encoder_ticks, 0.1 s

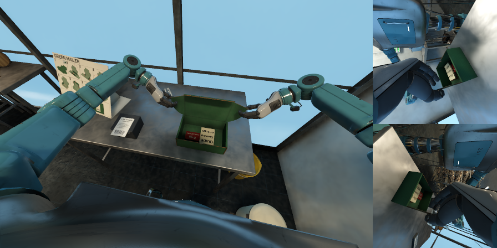R joints 72 39 -75 62 133 -80 -155, 530 -166 186, 40 64 -65, -86 51 -3, 21, tips 15 24 125, 22 59 126, 4 61 126. L joints 65 33 -54 57 117 -90 -152, 537 163 185, 39 -65 -66, 87 48 4, 23, tips 16 -26 124, 21 -65 125, 4 -63 125. Torso joints 408. Base. Head 11 53. Camera 111 14 596, 59 11 -80, 19 -98 0
2872,2495,1197,2754,3560,1139,289,21,15,24,125,22,59,126,4,61,126,2782,2421,1430,2698,3376,1024,317,23,16,-26,124,21,-65,125,4,-63,125,408,0,0,2048,2172,2652

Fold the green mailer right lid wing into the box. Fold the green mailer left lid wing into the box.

2872,2495,1197,2754,3560,1140,289,15,15,24,125,22,52,126,4,55,126,2782,2421,1430,2698,3376,1024,318,20,16,-24,124,21,-61,125,4,-58,125,408,0,0,2048,2172,2652
